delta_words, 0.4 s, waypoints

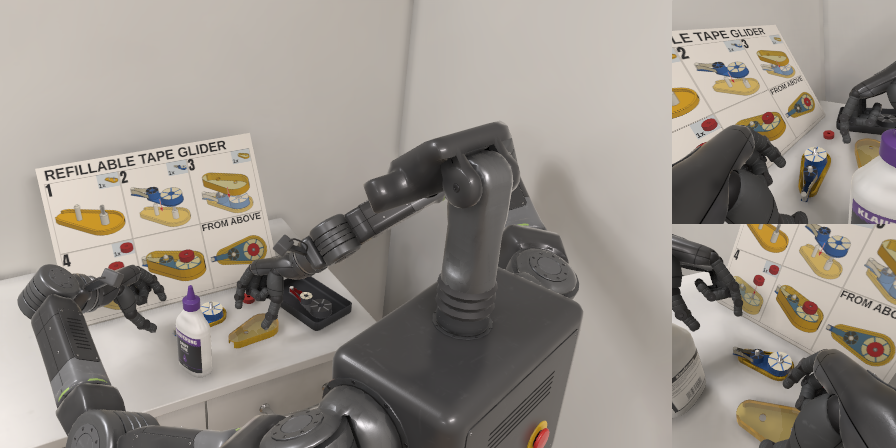R -113 845 1094, -32 90 -30, -69 0 72, 41, tips 15 8 124, 15 85 125, 6 44 74, -10 41 66, -21 39 59. L -282 821 1057, 54 82 18, -8 26 -96, 36, tips 15 -12 124, 15 -81 125, 7 -44 74, -10 -40 66, -21 -39 60. Camera 894, 2 51 86, 100 -5 0

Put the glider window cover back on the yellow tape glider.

R down 24 near 1 tipaway 0 close 1t500502500i500498500m500500500r500500500l500500499 L right 0 open 1t500500500i500500500m500500500r500500499l500500500
